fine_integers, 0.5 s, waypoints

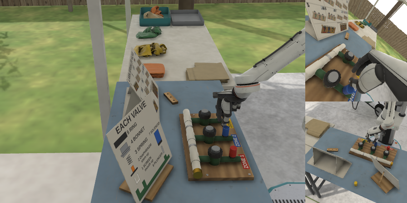R 594 -2 948, 1 0 -100, 9 -100 0, 21, tips 28 47 175, 34 89 178, 9 90 177, -14 60 79, -32 60 72. Base. Camera 886 1140 1723, 2 -86 -51, -100 -2 -1
59418,-240,94783,31372,1471,122,2091,2836,4739,17469,3393,8926,17770,874,8993,17719,-1414,5974,7948,-3211,5962,7202,0,0,0

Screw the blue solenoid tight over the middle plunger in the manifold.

58485,2902,94731,31350,1541,56,2902,1657,3843,17610,3391,8930,17768,872,8997,17716,-1442,5939,7940,-3239,5965,7195,-41,-18,-2
